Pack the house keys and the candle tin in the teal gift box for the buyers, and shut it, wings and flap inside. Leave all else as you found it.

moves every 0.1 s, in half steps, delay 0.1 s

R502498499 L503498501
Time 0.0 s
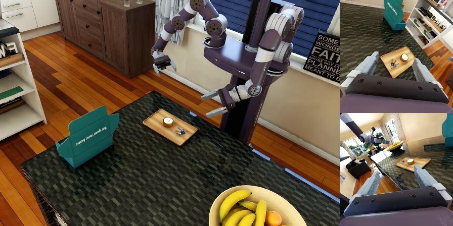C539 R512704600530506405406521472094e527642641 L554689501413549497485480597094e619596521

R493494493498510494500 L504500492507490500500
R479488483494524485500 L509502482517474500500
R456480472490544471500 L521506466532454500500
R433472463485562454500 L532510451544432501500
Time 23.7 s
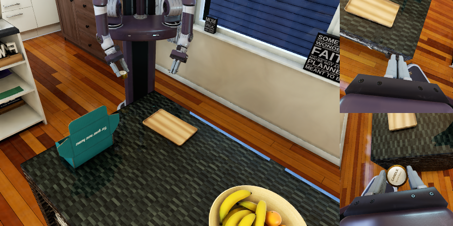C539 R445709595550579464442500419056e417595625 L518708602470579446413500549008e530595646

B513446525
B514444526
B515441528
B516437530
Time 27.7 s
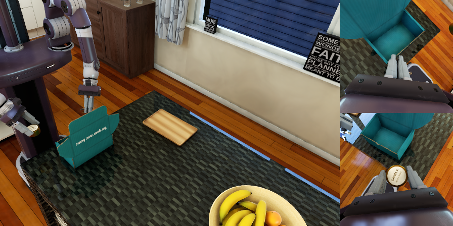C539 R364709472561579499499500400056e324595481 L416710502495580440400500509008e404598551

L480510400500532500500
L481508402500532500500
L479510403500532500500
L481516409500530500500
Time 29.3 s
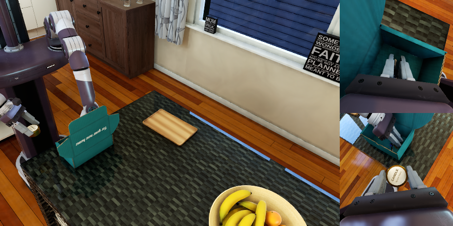C539 R364709472561579499499500400056e324595481 L408739462471581449413500550018e407632521

hold
hold
L498478501
R502498503 L498456501
R516498506500496500500 L499432503
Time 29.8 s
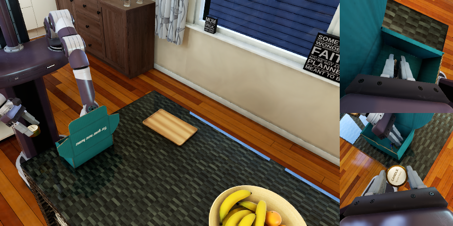C539 R364709472561579500499500400056e324595481 L408736462471581449413500550018e407631522

R536498509500492500500 L502414506500500500503
R560500517498486501500 L506406523499502503500
R582500524498482501500 L511416548499506503504
R594500527501480502500 L522450585501512502500
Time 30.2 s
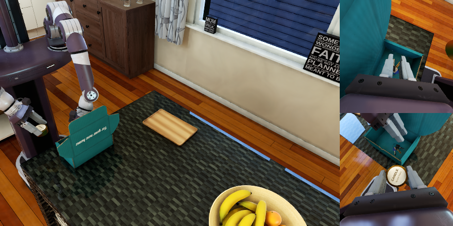C539 R374710474560580504508499400056e329595482 L409717465470581449414500550025e406615525

R600500526501478502500 L531484615501516502505
R603500526498476501500 L531500627499516503500
R601500527498476501500 L530504628499516503503
R600500526500478500500 L527504617499516503500
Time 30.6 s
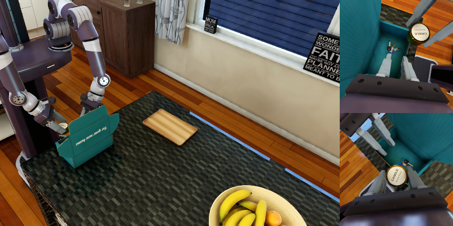C539 R397711479557581514525499403056e344598485 L416714490465580452419500559033e413606537

R597500525501478502500 L523504601498514501500
R594506523501478502500 L516504576501510502500
R587518520500480500500 L511502551503506501500
R554544511499488498500 L504502527
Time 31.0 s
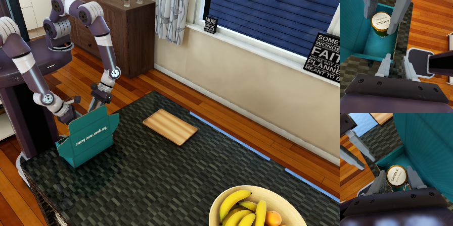C539 R419713484552582523541500409056e358602486 L421715509460579454425500566033e422605550

R522566504499496498500 L500500510500502500500
R503570501
R496562498
R496548498
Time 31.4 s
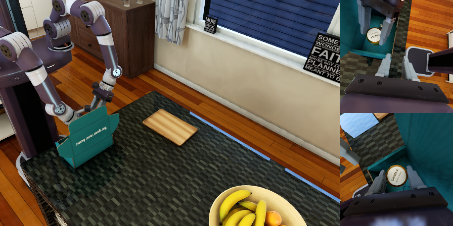C539 R424726486551582525544500410056e366615485 L421715512460580455425500567033e423605552

R496534498
R497528499
R497524499500500500512
R497514499
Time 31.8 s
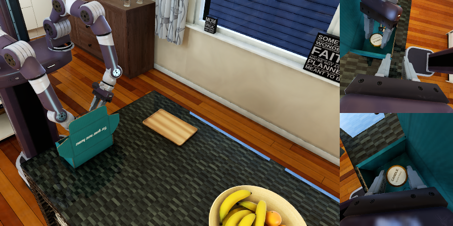C539 R424736485551582525544500410061e367624484 L421715512460580455425500567033e423605552

R497502499
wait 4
L497498499
hold
L497498499
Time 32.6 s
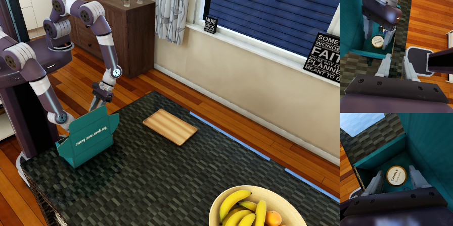C539 R424737485551582525544500410068e367626484 L421715512460580455425500567033e423605551

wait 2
R498482501
R498462501
R497440499
R496420501500500500488
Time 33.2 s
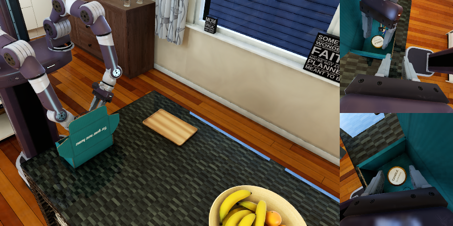C539 R424733485552582525544500410068e367622485 L421715511459580455425500567033e423605551

R493400497502504499500
R488388494501508497482 L496500498
R486382490501510497500 L491506484
R484382491503510498486 L484514470502500499497
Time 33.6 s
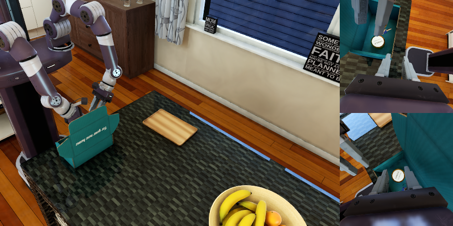C539 R423712484554581523541499409042e361603487 L421715511459580455426500567033e423605551

R485380489503512498500 L477524453
R487380485503512498484 L474532441499500498497
R495386479502510496500 L474540452
R510402472502508496495 L478544469499500498486
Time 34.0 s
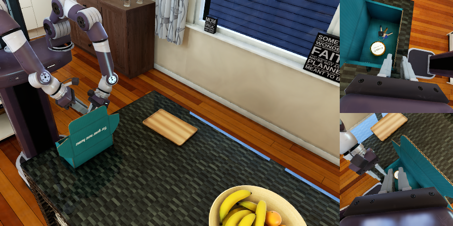C539 R420689482557580519533499406015e350583490 L418719503459580456426499567026e420610543

R535442459502506499500 L485538481
R552480449501502502495 L490528490
R548500457 L495516496
R531504471
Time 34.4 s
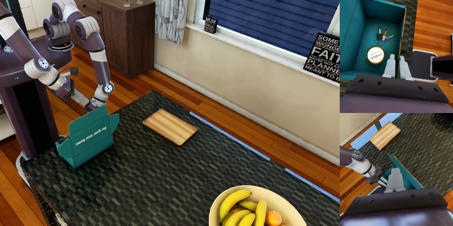C539 R427672472559579517528500404000e349578489 L414728496460580456426500567013e419618539

R516502484
hold
hold
hold
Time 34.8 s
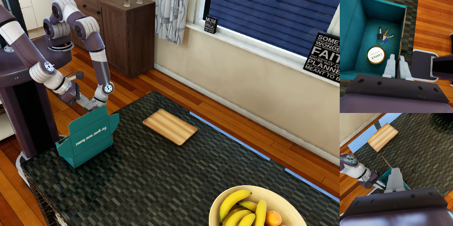C539 R431673468559579517528500404000e352581486 L414728496460580456426500567013e419618539

R499498498 L494504499
L492500498
L492500498
L493500500498502501500
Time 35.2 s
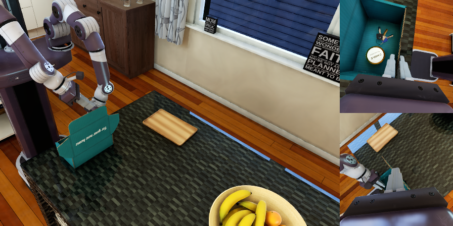C539 R431673468559579517528500404000e352581486 L413728496460580456426500567013e418618538

L495504503
L498510504
hold
hold
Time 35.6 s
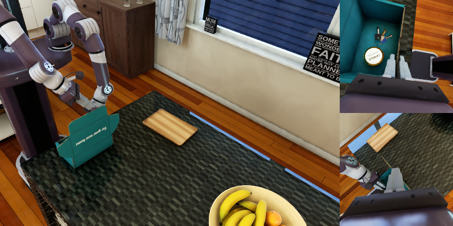C539 R431673468559579517528500404000e352581486 L412729496459580456427500568013e419619538

hold
R498506501 L498498501500500500497
R500516500499502498500
R501518497 L498500501500500500497
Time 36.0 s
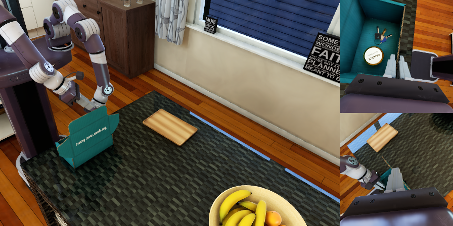C539 R431674468559579517528500404000e352581486 L412730496459580456426500568009e419619538

R499516498500502500500
R488512508
R478506520
R471508525
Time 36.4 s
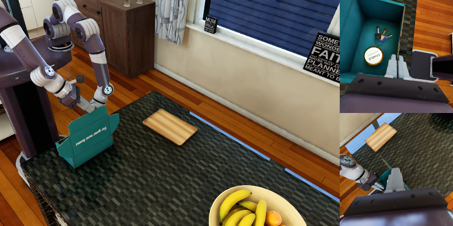C539 R431677468560578516526500404000e353583486 L412730496459580456426500568007e419619538

R469510526
R471516525
R471522525
R469532526
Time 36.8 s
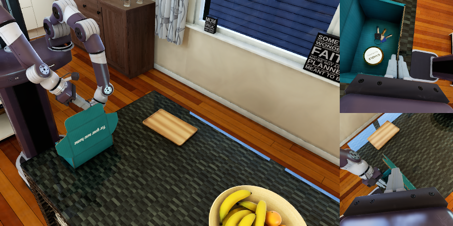C539 R425677474560578516526499403000e350581489 L412730496459580456426500568007e419619538

R471542525
R474550523
R478548518
R483546514
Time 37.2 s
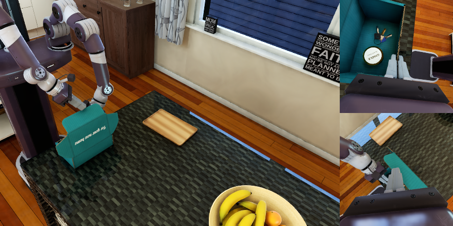C539 R419684479560578516526500404000e348582490 L412730496459580456427500568007e419620538

R487546509
R495542503
R499534498 L499500498500500500519
R502502496
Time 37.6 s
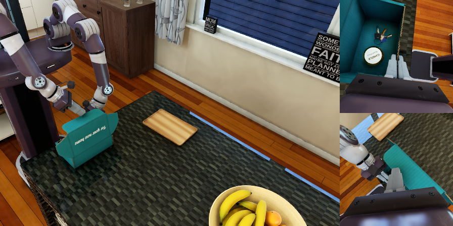C539 R417692481560578517527500404000e350589490 L412730496459580456426500568007e419619538

R504468495 L498498501
R510438490
R514424478497498499510
R496440449492488498508
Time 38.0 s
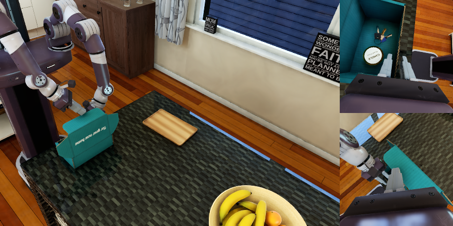C539 R418690480559579516527500404000e349585490 L412730496459580456426500568026e419619538

R473464422484476499503 L500496500500500500503
R452484402479468498500 L505484507
R439498394473464497510 L512466514
R437508398473464497500 L526448521499498498500
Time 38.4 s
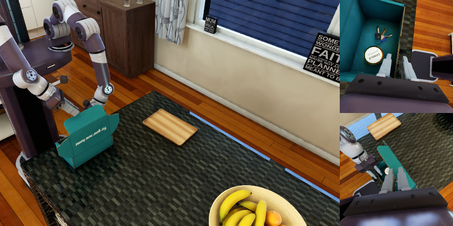C539 R414679463558580517542489410013e344580483 L413729497459580456426500568029e419618539

R444520408477468499500 L541434525498496494497
R457542430484480499500 L562422520495492486500
R468562454490490500500 L583416515492490478497
R479558473 L595414515491488477500
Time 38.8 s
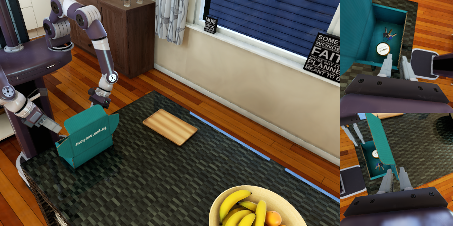C539 R403683445556581518560476423020e340586471 L420717501463581453425504566026e420605546

R486546487 L599412509491488477497
R493524497 L592428492494490480500
L581448473495492486500
L557470466497496492500
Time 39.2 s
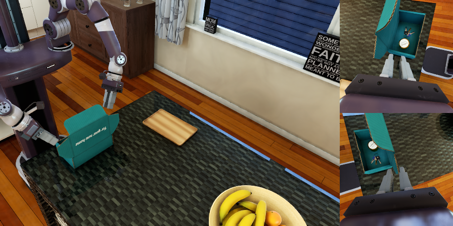C539 R399694440555581518562474426020e341593465 L443697502484582445421522557020e419593555

R500500500 L534486469
L515496483
L504498495
hold
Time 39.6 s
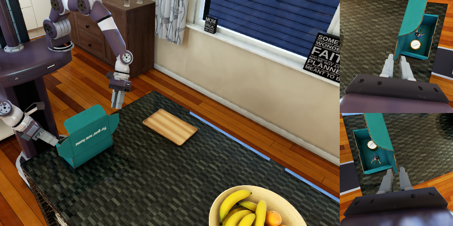C539 R399695439555582517562474426020e341593465 L452693496487582444421525556020e421594553

hold
R507512503501498502500 L497512492501500502500
R515526504503496505497 L497524482502498503497
R519530504 L499528477504498502500
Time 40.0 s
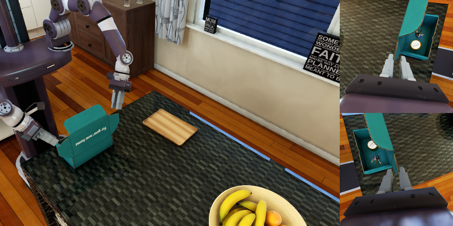C539 R399695439555582517562474426020e342594465 L452693496487582444421525555020e421595552

R518528505501500502497 L496528481503500501497
R515524507503502501500 L494526485500498500500
R511520509503506501497 L492522488499494503497
R502512513508518504500 L488512496504482509500
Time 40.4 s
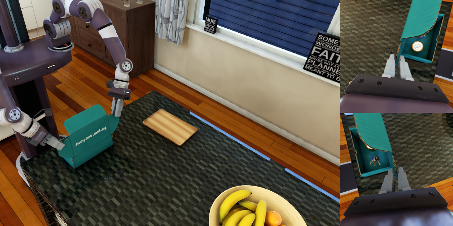C539 R404703440552583520563478426014e346600463 L452701490486583446420522555014e423601548

R495504513514530510497 L485504506509470516497
R489500515518534512500 L484498509510466518500
R490500517520536511497 L483500507511464519497
R493500517521538510500 L483500507509462520500
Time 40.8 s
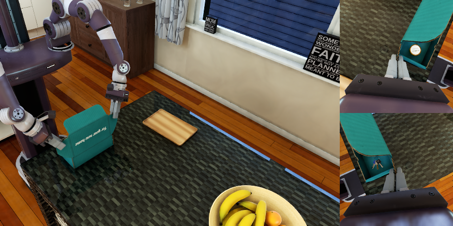C539 R403705443551584518549489413007e347599465 L449703491488584447409511539007e421600546

R493500517521538510505 L483498507508462522505
R494500519522538507500 L479498505506462523500
R496500519523538506500 L480500502504462524500
R498500518523536506497 L480500499501462523497
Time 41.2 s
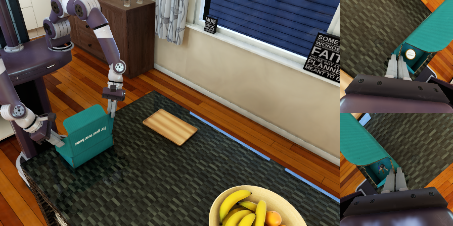C539 R402705446550585516525504403006e348597467 L446703492489586449401496515006e420597546

R499500520522536504500 L482500498501462523500
R501500519523538501500 L482500498500462522500
R500502522526538499500 L479502498497462524507
R505502521527536496507 L478502496495464528500
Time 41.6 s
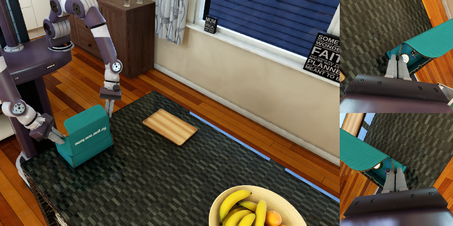C539 R402704449551585515496519402007e348595468 L443702491491585448403481485007e418596545

R505502521528536495507 L481502494494464526507
R506502520528538495507 L482502491493462525507
R508504519524538493507 L482504491491462523507
R505506521522536490507 L481506494489464520507
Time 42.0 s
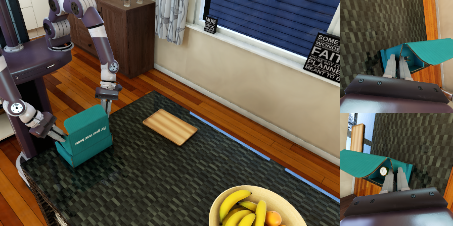C539 R403704453557581512469536412011e348595470 L439702490493581442416464460012e416596546

R500510522518530488507 L479510498486468515507
R489518527510518483507 L474516508483480507507
R479526526499506481507e497530492 L471524518481494501507
R474532523496500483507 L472530522482502495500
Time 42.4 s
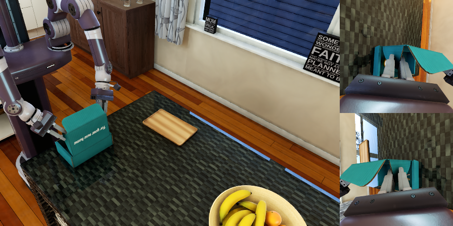C539 R403705457566575507452550428016e347598472 L435703489500575434433451444016e413598547

R475536520497496485500 L474534523487506495507
R476540519496492488507 L478536520488510496500
R479542515496488491500 L481538518488512496500
R482538512497488492500 L484534519491512497500
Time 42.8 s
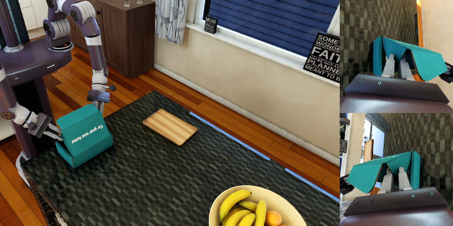C539 R397712463576565507461553425017e345606469 L429710495501566424429447453016e414606549

R484534511497490492500 L487530516492510496507
R489520505499494496507 L492516510494506499500
R494508502 L496504505
hold
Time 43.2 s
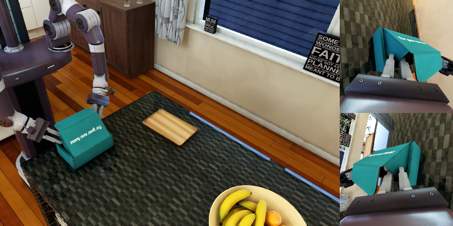C539 R395718466578561511470553421018e344614465 L426717497497562421425447461017e417614551

hold
R498498501500500500500
hold
hold
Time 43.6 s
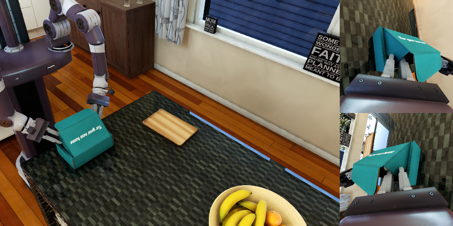C539 R394718466578561511470553421018e344614465 L426717497497562421425447461017e418614551

L500498500
R498498501500500500500
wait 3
R498498501500500500500
hold
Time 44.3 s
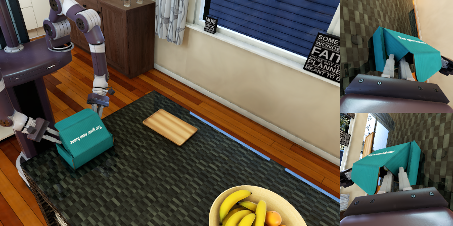C539 R394718466578562511469552421018e345613466 L426717497497562421425447462017e418614551

hold
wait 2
R498498501502500499510 L498498501498500501508
hold
hold
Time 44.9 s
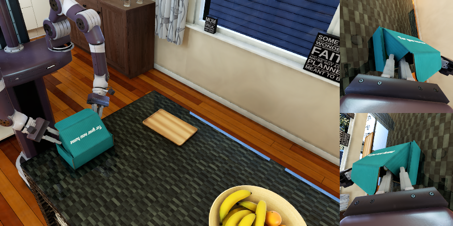C539 R394718466578562511469552421028e345613466 L426717497497561421425446462017e418614551

L498500501
R494496499
R479490490501500497500 L498500501500500500500
R460480484501496497500
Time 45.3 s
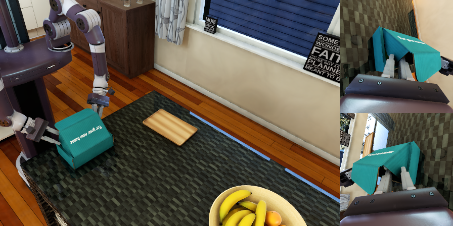C539 R393718465578562511469553421027e344613465 L426717497497561421425446462016e418614551

R446466481498492501500
R454458486493478505510 L499500503500500500508
R485462496488458508500
R513466501485442510515
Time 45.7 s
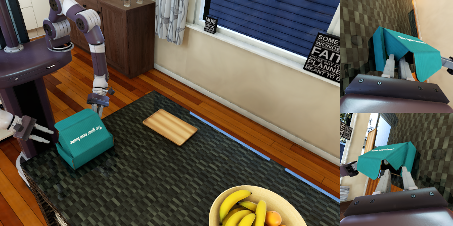C539 R384711462577562516476551417032e335606461 L426717497497561421424447462016e418614551

R525468505482434512500
R526468506480432514510
R528468510482434512500 L500498500
R535474522482432512513
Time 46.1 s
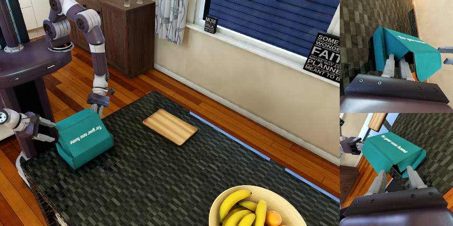C539 R388705462557572539514539409057e340599462 L426717497497561421424447462016e418614551

R543480538482432510500
R552488554486438507512
R555496566488448504500
R549504564491462501503
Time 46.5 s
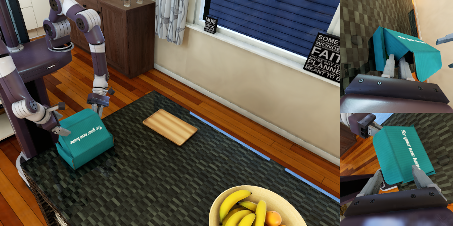C539 R400701471524582551559530425082e352597469 L426717497497561421424447462016e418614551

R535514551494476499500
R523522533495488496500
R515526521495496493500
R509522513
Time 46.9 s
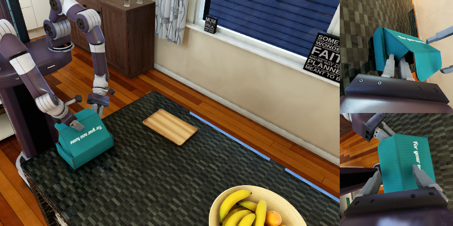C539 R407704480516585551570526434085e361601476 L426717497496561421424447462016e418614551

R502510506
hold
L500498500500500500508
R497502502500500500500
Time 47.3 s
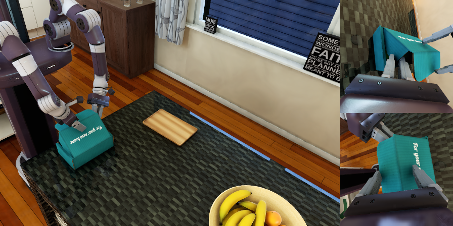C539 R408706482518585550571524434085e362602477 L426717497496561421425447462016e418614551

hold
R497500502
hold
hold
L497498499498500501510
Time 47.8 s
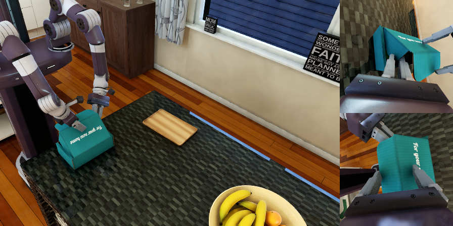C539 R408707482518585550571524434085e362602477 L426717497497561421424447462015e418614551

L497498499498500501509
hold
hold
L498498504
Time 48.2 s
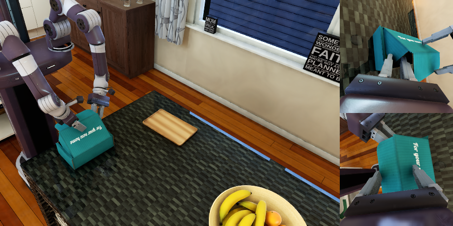C539 R408707482518585550571524434085e362602477 L426717497496561421425446462024e418614551

L503490518
L508480533
L516468545501504494500
R498500501500500500497 L526464545503512491504
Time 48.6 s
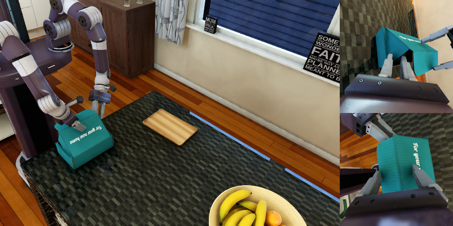C539 R408707482518585550571524434085e362602477 L428714503496561421424447462024e419612554

R498502501497500495500 L538476510505524482500
R497504499493502490500 L549492469509534474504
R499506498495502489500 L551500448511540470500
R498506497495500489497 L552500445510540469503
